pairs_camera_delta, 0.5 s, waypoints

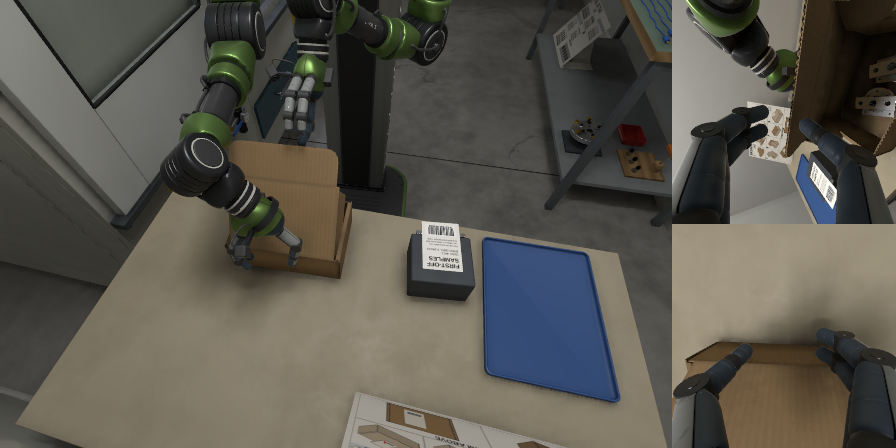R -129 69 657, 4 69 72, -100 -2 7, 70, tips 0 -44 145, 12 43 147, -12 43 147. L -66 -165 612, -16 96 -22, 11 23 97, 34, tips 0 26 146, 12 -25 147, -12 -25 146. Base. Camera 1472, -4 -58 -82

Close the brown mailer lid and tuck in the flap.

R: position x=+4 y=+6 z=+32 grip=+1 thumb thumb_x=+0 thumb_y=+0 thumb_z=+0 index index_x=+0 index_y=+0 index_z=+0 middle middle_x=+0 middle_y=+0 middle_z=+0 | L: position x=-3 y=+35 z=+10 rotation rx=+0.2 ry=+0.1 rz=+0.0 grip=-1 thumb thumb_x=+0 thumb_y=+0 thumb_z=+0 index index_x=+0 index_y=+0 index_z=+0 middle middle_x=+0 middle_y=+0 middle_z=+0 | base forward=+0 left=+0 turn_left=+0.0
